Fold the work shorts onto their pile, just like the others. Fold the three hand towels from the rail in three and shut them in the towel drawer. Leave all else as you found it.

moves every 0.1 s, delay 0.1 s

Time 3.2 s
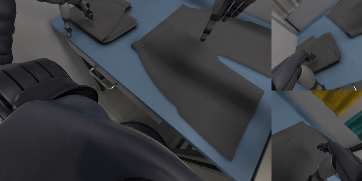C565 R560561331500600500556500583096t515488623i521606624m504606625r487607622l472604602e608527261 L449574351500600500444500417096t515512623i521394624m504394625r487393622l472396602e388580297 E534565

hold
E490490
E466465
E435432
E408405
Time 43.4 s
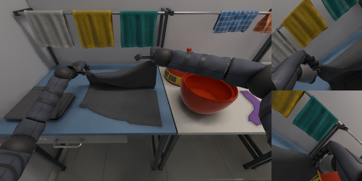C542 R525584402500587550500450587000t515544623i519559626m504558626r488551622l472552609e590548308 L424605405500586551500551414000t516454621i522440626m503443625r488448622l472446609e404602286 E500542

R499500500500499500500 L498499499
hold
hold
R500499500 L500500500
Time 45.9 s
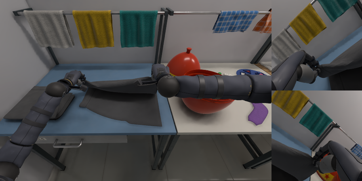C542 R524590370500584555500445584000t515544623i519559626m504558626r488551622l472552609e602552301 L422609387500583555500555417000t516454621i522440626m503443625r488448622l472446609e396610269 E500542

R499517475501500500500e487463503 L499509487501500500500
R499519476e476452505 L499510487
R499522476e465449506 L499511487
R500523477500500499500e455453506 L499511488501500500500
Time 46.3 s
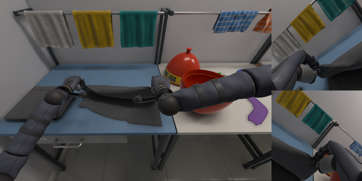C542 R524599358499583556500444583000t515544623i519559626m504558626r488551622l472552609e597538302 L422614380500583556500556417000t516454621i522440626m503443625r488448622l472446609e394613262 E500542

R501523479e452466506 L499511489
R501521482501501500500e455480507 L499510491
R501517486e464489506 L500508493
R501513490e475495504 L500506495501500500500
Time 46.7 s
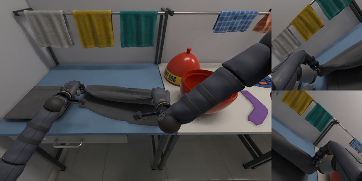C542 R524608349500582558500442582000t515544623i519559626m504558626r488551622l472552609e578523305 L422619376500582557500557418000t516454621i522440626m503443625r488448622l472446609e394615257 E500542

R501507494e487498502 L500503497
R500502498
hold
hold
hold
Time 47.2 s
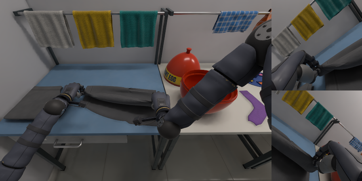C542 R524611347500582557500443582000t515544623i519559626m504558626r488551622l472552609e571522306 L422620374500582558500558418000t516454621i522440626m503443625r488448622l472446609e394616254 E500542

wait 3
R500504496500502500500e500507503 L501502499502500500500
R500508493501503500500e500516506 L501504497504500500500
R500511490501505499500e501524509 L501506496506500500500
R500513488501507499500e502531510 L501507495507500500500
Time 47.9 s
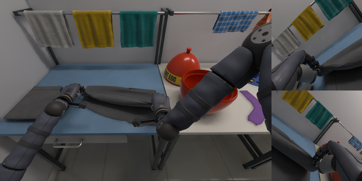C542 R524613346501582558502442582000t515544623i519559626m504558626r488551622l472552609e571525307 L422621374500580560500560420000t516454621i522440626m503443625r488448622l472446609e395618253 E500542

R500515487502507500500e500535510 L501508495507500500500
R500515487502507500500e495530509 L501508495507500500500
R500514488501507500500 L501508495508500500500
R500514487501507500500 L501508494508500500500
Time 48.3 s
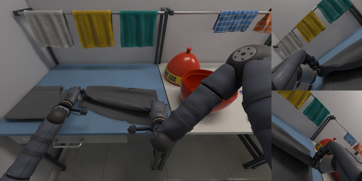C542 R524619340508580559510441580000t515544623i519559626m504558626r488551622l472552609e570539312 L422624372500573568500568427000t516454621i522440626m503443625r488448622l472446609e399623247 E500542

R500515487502507500500 L501508494507500500500
R500515488502507500500e482521504 L501508495507500500500
R500512490501506500500e485514503 L501507496507500500500
R500508492501504499500 L501505496505500500500
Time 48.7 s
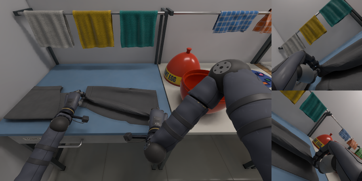C542 R524626335514579559519439577000t515544623i519559626m504558626r488551622l472552609e564549314 L423627370500565576500576435000t516454621i522440626m503443625r488448622l472446609e407628241 E500542

R500505495 L500502498
R500502498500501500500
hold
hold
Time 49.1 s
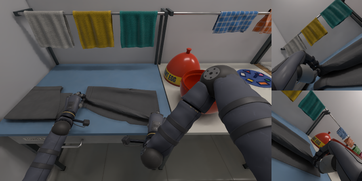C542 R524628333517579560521438576000t515544623i519559626m504558626r488551622l472552609e561553314 L423629369500562579500579438000t516454621i522439626m503443625r488448622l472446609e410630239 E500542

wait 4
Rt504527486i500479491 Lt503482492i498519493m501508497
Rt503515493i501485495m501492496r500502500l500503500 Lt502488496i499515495m501506498
Rt501498500i502496498m500499498r500508500l500506500 Lt501490496i499514495
Rt501491502i503500499m500501499l501506500 Lt501497499i499510497m501503498r499497500l500497500
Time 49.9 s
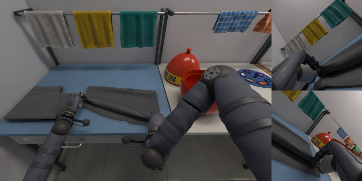C542 R524628333517579559522438576000t514544623i517559626m504558626r488551622l472552609e561553314 L423629369500562579500579438000t516454621i521439626m503442626r488448622l472446609e410630239 E500542

Rt500490502r500507500l501506500 Lt499507502i499504498m501500499r500494500l500494500
Rt499492501m500502500l500505500 Lt499511503i499501499m500498500r500493500l500494500
Rt500497500m500501500 Lt499510502m500498500l500495500
Lt500508501r500497500
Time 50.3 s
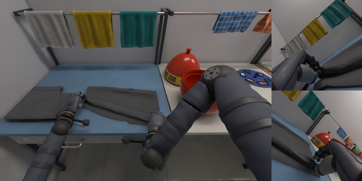C542 R524628333517579559522438576011t515534625i521559625m504559625r488559622l473560609e561553314 L423629370500562579500579438004t515461624i521441625m504442625r488443622l472441609e410630239 E500542

Rt500498500i500504500m500503500r500504500l500504500 L501500499t500506500i500496500m500496500r500495500l500495500
Lt500503500
Rr500503500
hold
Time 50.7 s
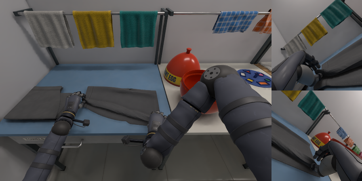C542 R524628333517579559522438576014t515532624i521561625m504561625r488562622l472564609e561553314 L423629369500562579500579438015t515469624i521439625m504439626r488438622l472437609e410630238 E500542

R500500499t500497500i500503500m500503500r500503500l500503500 Lt500503500i500497500m500497500r500497500l500497500
Rt500497500 L500500499
hold
hold
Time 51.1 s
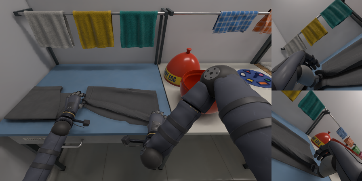C542 R524628333517579559522438576022t515529624i521565625m504565625r488566622l472568609e561553314 L423629369500562579500579438022t515472624i521435625m504435626r488434622l472432609e410630238 E500542

R501499499t500497500i500502500m500503500r500502500l500503500 L500500499t500502500i500497500m500498500r500498500l500497500
R500499499499501500500 L500500498
R500499496499503500500t500497500i500503500m500503500r500503500l500503500e493497500 L500499496t501503500i500497500m500497500r500497500l500497500
R500498491499505501500t500498500m500502500e480487500 L500498492l500498500
R500495488499506501500t500497500i500503500m500503500r500503500l500503500e472482498 L500498487t500503500i500498500m500497500r500497500l500497500
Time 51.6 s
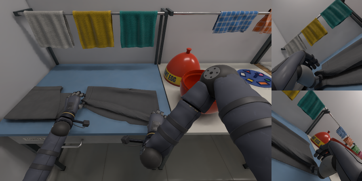C542 R525628332518579558523439576027t515526624i521568625m504568625r487568622l472571609e560552314 L423628368500562579500579438027t515474624i521432625m504432626r488432622l472429609e410630237 E500542

R500493485499507500500m500502500l500502500e475483498 L499497482t500502500l500498500
R500492486498507500500t500497500i500503500m500503500r500503500l500503500e481487497 L500495481t500503500i500497500m500497500r500497500l500497500
R500491489497506501500e492488498 L501493482499500500500
R500490492496505501500t500496500i500503500m500503500r500503500l500503500e499489498 L501491483497500500500t500504500i500496500m500496500r500497500l500497500
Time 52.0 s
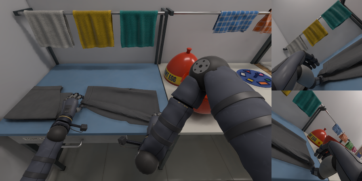C542 R525625326523580555531441574033t515523624i521571625m504571625r487571622l472573609e550545313 L423627361500562579500579438032t515477624i521430625m504429626r488429622l472427609e409630231 E500542

R500487495496505502500 L502488483495500500500
R500484496496505502500t500496500i500503500m500503500r500503500l500504500 L503485484494500500500t500504500i500497500m500497500r500496500l500496500
R500483497496505502500 L503483485495500500500i500498500
R499484499497504502500t500497500i500503500m500503500r500503500l500503500 L503485486496500500500t500503500i500498500m500498500r500497500l500497500
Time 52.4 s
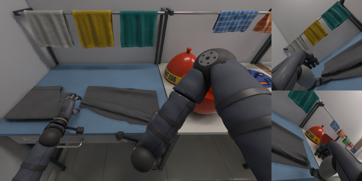C542 R525619323525584548539446575040t515519624i521574625m504574625r487575622l472577609e551539313 L424622353500567575500575433040t515480624i521426625m504425626r488425622l472423609e403627226 E500542

R499487500498503501500 L503488489496500500500
R500491500498502500500 L502491493
R500496500
hold
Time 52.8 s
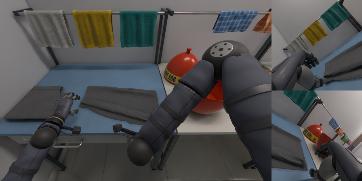C542 R525614322525586544543449575045t514517624i521577625m504577625r487577622l472579609e555535312 L425617349500570571500571430044t515483624i521424625m504424626r488423622l472421609e399624225 E500542

hold
R497500503498499501500i500501500m500501500r500501500l500501500 L502499504497501500500t500501500i500498500m500499500r500499500l500499500
R495500507496498502500t501497500i500503500m500503500r500503500l500503500 L504499507494502500500t500503500i500497500m500497500r500497500l500497500e485490516
R493500512495497503500 L505499510492502501500e481487523
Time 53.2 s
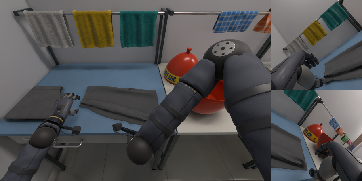C542 R524614322525587543543450575045t514517624i521577625m504577625r487577622l472579609e555534312 L425616348500571570500570429045t515483624i521424625m504423626r488423622l472421609e397623226 E500542

R491500514493497503500t500496500i500504500m500503500r500504500l500503500 L507500512490503501500t500503500i500497500m500497500r500497500l500497500e482485528
R489500516491497504500t500497500m500503500l500503500 L509499515487504501500t500503500i500497500m500497500r500497500l500497500
R488500518490496505500t500496500i500503500m500503500r500503500l500504500 L510498516485504502500t500503500i500497500m500497499r500497500
R488501518490495505500i500503500m500503500r500503500 L510499516485504502500t500503500i500497500m500497500r500497500l501497500
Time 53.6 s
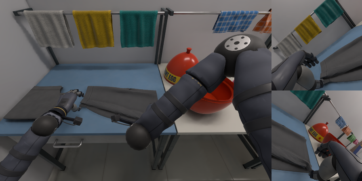C542 R520614328519592533542462582053t515513624i521581625m504581625r487582622l472583609e560531311 L428616354502582558495558418052t515487624i521420625m504420626r488419622l472417609e390616239 E500542

R489501517490495505500t500497500i500503500m500503500r500503500l501503500 L510499515485505501500t501503500i500497500m500497500r500497500
R489501516489495505500t500498500r500503500e521508500 L510499514484505501500t501503500i500497500m500497500r500497500l501498500
R489502516489495505500t500497500i500502500m500503500l500502500e522514501 L510499513484504502500t500503500i500497500m500497500r500497500l500498500
R491503516490495506500t500498500i500502500r500502500l500501500e518512500 L510500513485504502500
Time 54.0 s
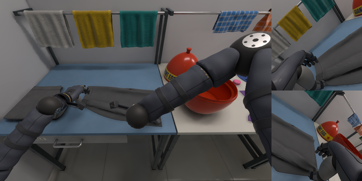C542 R514615335510598519538479590060t515509624i521584625m504584625r487585622l473588609e568532310 L433617360503593536488536408059t515490624i521416625m504416626r487415622l473413609e387609256 E500542

R492502514490496505500e514509500 L510500511485505501500
R492502512490496505500e510507500 L510500508485505501500t500501500
R492504511490496505500e507506500 L510501507486504502500
R493505511491496503500e505504500 L510503506488504503500
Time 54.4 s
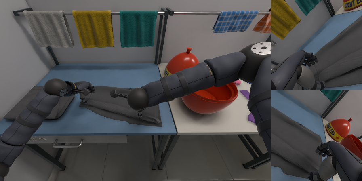C542 R510616341502600503533496594064t515508624i521586625m504586625r487587622l472589609e575536310 L437617364502599513481513403063t515492624i521414625m504414626r487413622l473412609e392604271 E500542

R494507511492496502500 L511505505489503503500
R493509510493497502500 L511507505490503502500
R494510509493497503500 L511509504491503502500
R495511509493497503500 L510511504490503503500
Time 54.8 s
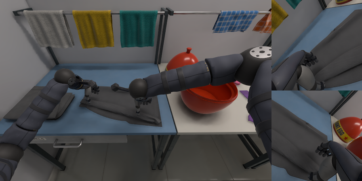C542 R507619345498599490527510596064t515508624i521586625m504586625r487587622l472589609e575539311 L442619365499600495475495403063t515492624i521414625m504414626r487413622l473412609e398601281 E500542

R496512508493497502500 L509511504490503503500
R497512506493497502500 L507511503490503503500
R497511503493497502500 L505510502491503502500
R499509501496498501500 L503509500495502501500
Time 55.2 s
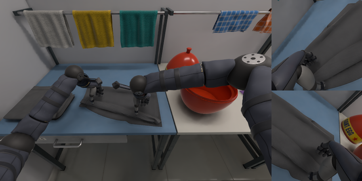C542 R505624348496598480522520595064t515508624i521586625m504586625r487587622l472589609e574544312 L445624366494598482472481406063t515492624i521414625m504414626r487413622l473412609e404599288 E500542

R500508499 L500508499
R500507498500500500500 L500507498
R499506497 L500506498
R500505498 L500505498
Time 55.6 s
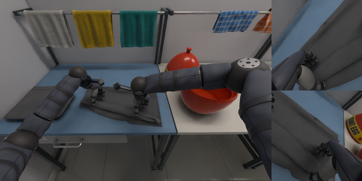C542 R504628348495597475520526595064t515508624i521586625m504586625r487587622l472589609e574547312 L446628366492597476470474408063t515492624i521414625m503414626r487413622l473412609e405600289 E500542

R500503498 L500504498
L500502498
R500501499
hold
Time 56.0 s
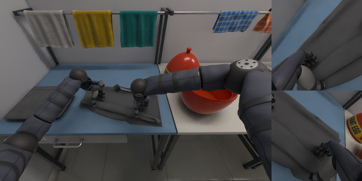C542 R504629348495597475520526595064t515508624i521586625m504586625r487587622l472589609e574547312 L446630365492597476470475408063t515492624i521414625m504414626r487413622l473412609e405601288 E500542

hold
R500499497 L499500497
R499499493 L498499493
R498499490 L496499490
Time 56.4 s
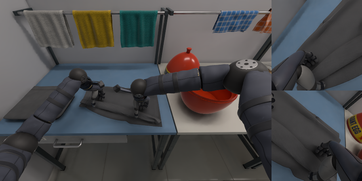C542 R504630347495597475520526595064t515508624i521586625m504586625r487587622l472589609e574547312 L446630365492597476470475408063t515492624i521414625m504414626r487413622l473412609e405601288 E500542

R498500489 L496500489
R497500488 L496501488
R497500488 L496500488
R497500488 L496500488
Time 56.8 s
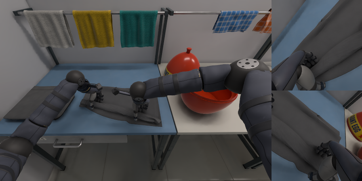C542 R503630343495597475520526595064t515508624i521586625m504586625r487587622l472589609e574547312 L444630361492597476470475408064t515492624i521414625m504414626r487413622l473412609e402602284 E500542

R498500489 L497499488499500500500
R498500490 L497500490
R498500492 L497500492
R499500495
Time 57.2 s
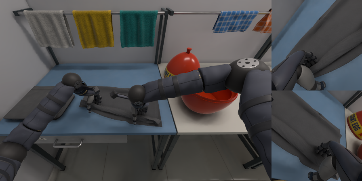C542 R502630338495597475520526595064t515508624i521586625m504586625r487587622l472589609e574546312 L443629356492597476470474408064t515492624i521414625m504414626r487413622l473412609e398603281 E500542

hold
L500500500
hold
L500500499
R499500498 L499500497
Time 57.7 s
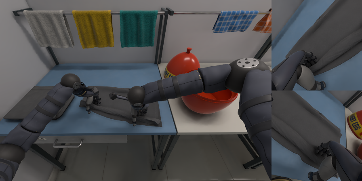C542 R502630336495597475520526595064t515508624i521586625m504586625r487587622l472589609e574546312 L442630354492597475470474408064t515492624i521414625m504414626r487413622l473412609e398603280 E500542

R499500495 L498500494
R499500492 L497500491
R498500491 L497500489
R498500489 L496500487
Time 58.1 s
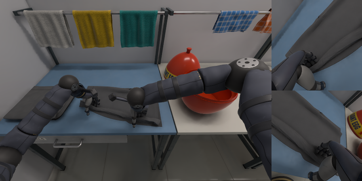C542 R501630334495597475520526595064t515508624i521586625m504586625r487587622l472589609e574546312 L441630351492597475470474408064t515492624i521414625m504414626r487413622l473412609e396603278 E500542

R498500488 L495500485
R498499487 L496500485
R498499487 L496500485
R498500487 L496500486
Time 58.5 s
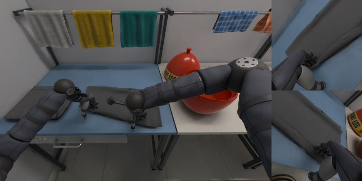C542 R500629329495597475520526595064t515508624i521586625m504586625r487587622l472589609e573546312 L439630345492597475470474408064t515492624i521414625m503414626r487413622l473412609e392604273 E500542

R498501487 L495500487
R498500487 L496500487
R498500486 L497500487
R498500486 L497500487
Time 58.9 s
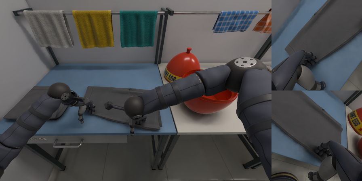C542 R499630323495597475520526595064t515508624i521586625m504586625r487587622l472589609e572546313 L437630339492597475470474408064t515492624i521414625m504414626r487413622l473412609e389603268 E500542

R498500487 L496500487
R498500487 L496499488
R498500486501500500500 L497500489501500500500
R498499485502500500500e491496500 L497499489502500500500
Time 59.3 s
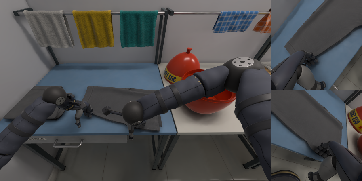C542 R499630317495597475520525595064t515508624i521586625m504587625r487587622l472589609e571546313 L436630333492597476470475408064t515492624i521414625m504414626r487413622l473412609e385603264 E500542

R498498485503500499500 L496499488503500499500
R499497488504500499500 L497497489504500498500
R499495491505500499500 L499495491505500498500e490492485
R500490493505500499500 L500490493505500499500
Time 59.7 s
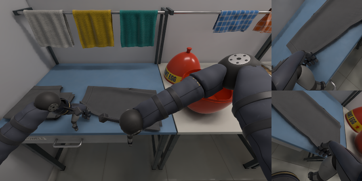C542 R498628311496598481520520596064t515508624i521586625m504587625r487587622l472589609e567544313 L435628329494598481470480407064t515492624i521414625m504414626r487413622l473412609e382601258 E500542

R500485495505500498500 L500485493505500499500
R500483496505500499500 L500482495505500498500
R500482498504500499500 L499482496504500498500
R500484499503500499500 L500484497503500499500
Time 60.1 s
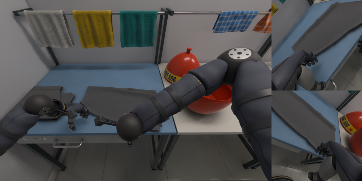C542 R498622309497599488521512597064t515508624i521586625m504587625r487587622l472589609e565540313 L434622326496599489469488406064t515492624i521414625m503414626r487413622l473412609e378598253 E500542

R500488499503500499500 L500487498502500499500
R500493500 L500493500
hold
R500500500
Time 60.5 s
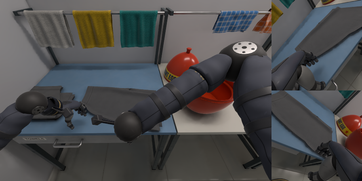C542 R498618309498600492521508597064t515508624i521586625m504587625r487587622l472589609e564536312 L434618326497600491469491405064t515492624i521414625m504414626r487413622l473412609e376596253 E500542

hold
B501500500
B509500505
B524500512
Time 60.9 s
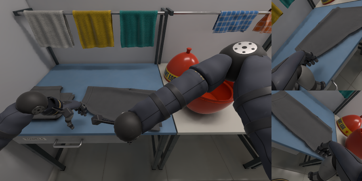C542 R498618310498600492521508597064t515508624i521586625m504587625r487587622l472589609e564536312 L434618326497600491469491405064t515492624i521414625m504414626r487413622l473412609e376596253 E500542

L500501502500500500500 B539501520
B548501525
L498502503 B550501525
R499500499 B545501522
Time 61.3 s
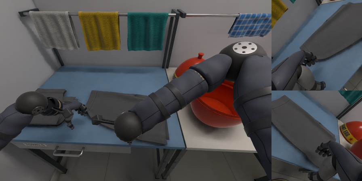C542 R498618309498600492521509597064t515508624i521586625m504587625r487587622l472589609e564536308 L434618326497600491469491405064t515492624i521414625m504414626r487413622l473412609e377596250 E500542

B534501518
L501499498 B518500509
hold
hold
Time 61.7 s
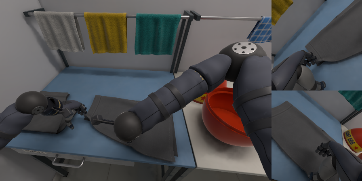C542 R498618309499600491521509597064t515508624i521586625m504587625r487587622l472589609e564536310 L434618325498600491469491405064t515492624i521414625m503414626r487413622l473412609e376596251 E500542

hold
hold
R500501502
L500500500
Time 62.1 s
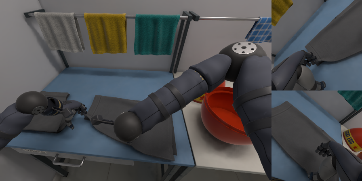C542 R498618309498600492521509597064t515508624i521586625m504587625r487587622l472589609e563536312 L434618326497600492469491405064t515492624i521414625m503414626r487413622l473412609e376596252 E500542

hold
hold
hold
R500499502i500499500m500499500r500499500l500499500
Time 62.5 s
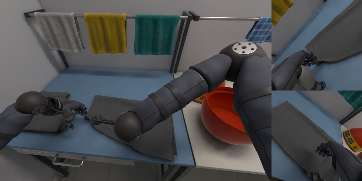C542 R498618309498600492521508597064t515508624i521586625m504587625r487587622l472589609e563536312 L434618326497600492469491405064t515492624i521414625m504414626r487413622l473412609e376596253 E500542

R503495507501496500500
R506490514503492500500t500501500r500498500l500498500
R509484522504489500500t500506500i500497500m500499500
R510481527505487501500t500503500m500497500r500498500l500498500
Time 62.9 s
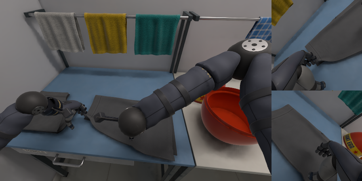C542 R499615314499600494513506599063t515508624i521585625m504586625r487585622l473587609e567534311 L434618326498600492469491405064t515492624i521414625m504414626r487413622l473412609e376596252 E500542

R511480529506486501500t500507500i500495500r500498500
R512480529505486501500t500501500i500498500m500497500r500497500l500498500
R512479529505486500500t500504500i500498500m500499500
R511479529506486500500t500508499i500495500m500497499r500497500l500498500
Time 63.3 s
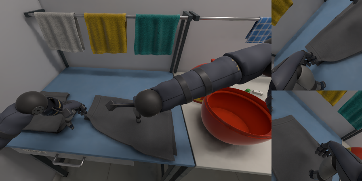C542 R504606327498600502491498600054t515513624i521581625m504583625r487583622l473585610e581529307 L434618326498600492469491405064t515492624i521414625m504414626r487413622l473412609e376596252 E500542

R511480528506485501500t500501500i500499500m500499500
R511481528505486501500t500505500i500496500m500497500r500498500l500498500
R510483524504489501500t500496500i500501500
R507487518504491500500t500497500
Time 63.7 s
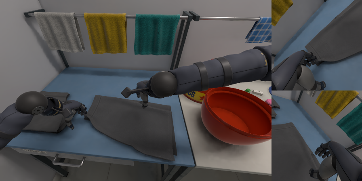C542 R509597340497600509471490595046t515518624i521578625m504580625r487580622l473582610e594527301 L434618326497600492469491405064t515492624i521414625m503414626r487413622l473412609e376596252 E500542

R503493509502495500500
R501498503
hold
hold
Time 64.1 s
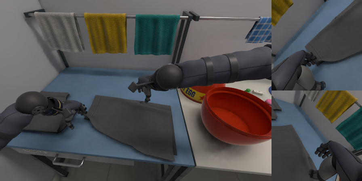C542 R510595343496599511465488593050t515515624i521579625m504579625r487580622l473582610e598527298 L434618326497600492469491405064t515492624i521414625m504414626r487413622l473412609e376596252 E500542

hold
R499501498500500501500
R498502496498501502500e501497499
R498503493495502504500
R496505489492503506500
R495508485488504509500
